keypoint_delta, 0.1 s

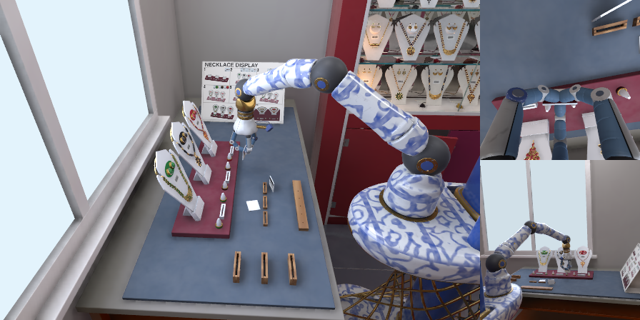R 16 642 1037, 0 100 -1, -71 -1 -70, 1, tips 0 -8 132, 6 2 132, -9 6 133. Base. Camera 1602, 0 55 84, 100 1 0

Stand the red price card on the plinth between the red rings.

R497502514493501500503501503t500507495i490495492m511493491 B500500500
